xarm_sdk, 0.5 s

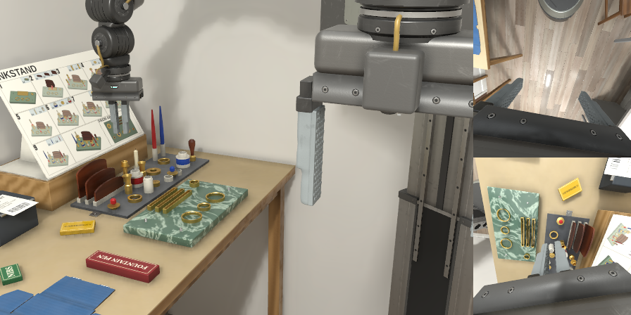R 402 -569 1021, 0 0 -100, 79 -61 0, 13. L 569 395 1233, 0 -1 -100, -50 87 -1, 110. Base. Camera 858 634 1398, -51 -79 -34, -83 55 -1
right.set_servo_cartesian([401.7, -569.2, 1021.2, -179.9, 0.1, 52.1])
right.set_gripper_position(97)
left.set_servo_cartesian([568.9, 395.0, 1232.5, -179.7, 0.0, -150.3])
left.set_gripper_position(850)
base.move(0.0, 0.0, 0.0)

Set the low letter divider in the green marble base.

right.set_servo_cartesian([411.3, -649.1, 960.7, -180.2, -0.2, 33.3])
left.set_servo_cartesian([569.1, 395.1, 1232.6, -179.7, -0.1, -150.3])
base.move(0.3, 0.0, 0.0)
